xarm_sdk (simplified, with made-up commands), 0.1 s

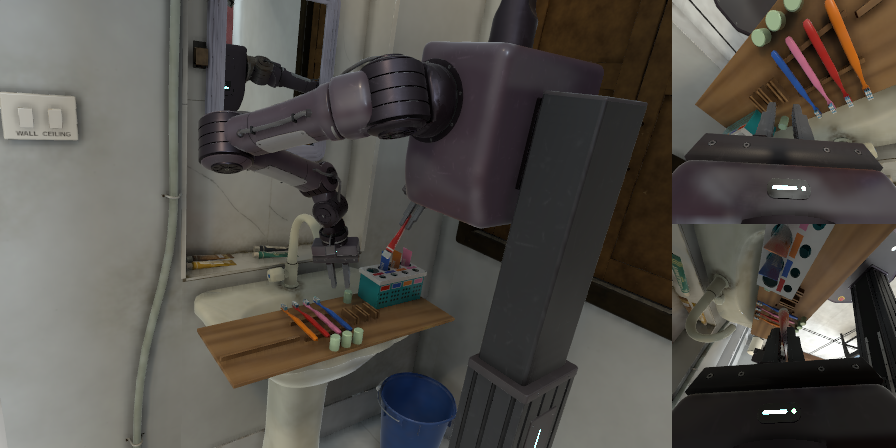R 385 -184 257, 1 53 -85, -89 -38 -25, 9. L 370 33 126, 0 -28 -96, 70 68 -20, 23. Base. Camera -432 693 623, 75 -58 -31, -58 -81 11
right.set_servo_cartesian([385.2, -184.1, 256.9, -163.7, 28.0, -59.3])
right.set_gripper_position(67)
left.set_servo_cartesian([369.9, 32.8, 126.5, -168.2, 11.3, 136.4])
left.set_gripper_position(176)
base.move(0.0, 0.0, 0.0)

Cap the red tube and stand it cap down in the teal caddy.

right.set_servo_cartesian([400.3, -173.3, 253.0, -163.8, 13.6, -40.2])
right.set_gripper_position(59)
left.set_servo_cartesian([377.1, 46.9, 108.2, -173.2, 3.0, 158.8])
